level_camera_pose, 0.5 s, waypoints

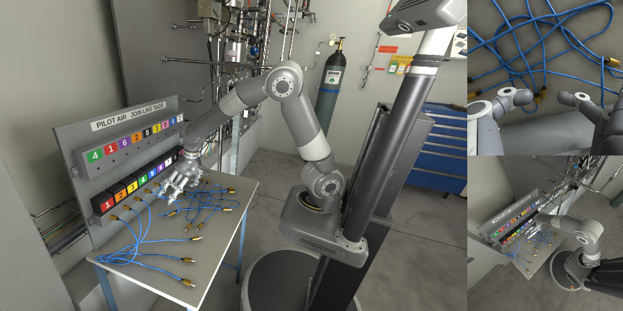R -182 576 786, -15 99 1, -57 -8 -82, 37, tips 0 -31 158, 30 125 157, 0 29 160, -30 126 156. Camera 1353, 3 45 89, 100 -6 0
R454644446485599501443492418037t500500500i500500500m500500500r500500500

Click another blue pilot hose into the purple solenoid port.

R453645447485599502442493419037t500500501i500499500m500501500r500497502
